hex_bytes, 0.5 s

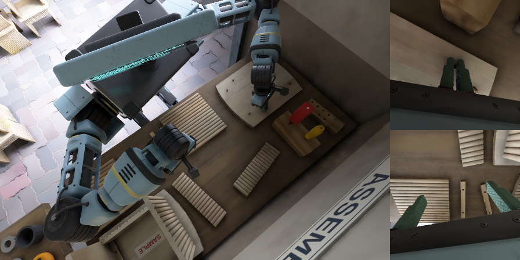R -87 680 136, 0 100 0, -64 0 -77, 110. L 269 833 394, 28 93 -23, -62 -1 -78, 6. Base. Camera 880, -6 94 33, 100 6 0

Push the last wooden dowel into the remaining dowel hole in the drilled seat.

80080080080080080000082D80277C80380E800CE5800800800
